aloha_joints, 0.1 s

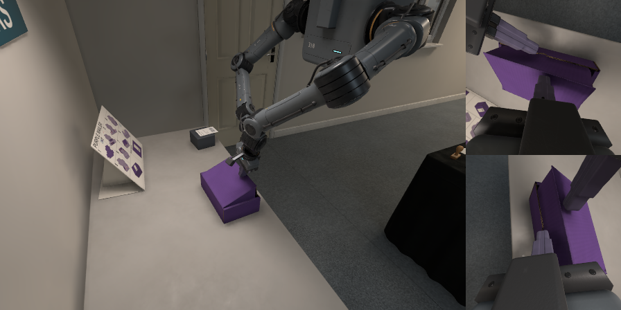R joints 35 39 -95 96 -1 -16 6, 380 -22 105, 36 64 -68, 88 0 47, 0. L joints 78 20 -124 90 -33 -4 -23, 428 33 146, 0 -34 -94, -1 94 -34, 0. Torso joints 618. Base. Camera 818 737 760, -37 -75 -55, -90 43 2
[1.354, 0.356, -2.163, 1.565, -0.579, -0.068, -0.406, 0.00, 0.617, 0.687, -1.659, 1.670, -0.012, -0.282, 0.104, 0.00, 0.618, 0.000, 0.000, 0.000]

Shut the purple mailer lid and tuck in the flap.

[1.281, 0.329, -2.179, 1.493, -0.532, -0.079, -0.447, 0.00, 0.573, 0.768, -1.675, 1.763, 0.069, -0.309, 0.041, 0.32, 0.618, 0.000, 0.000, 0.000]
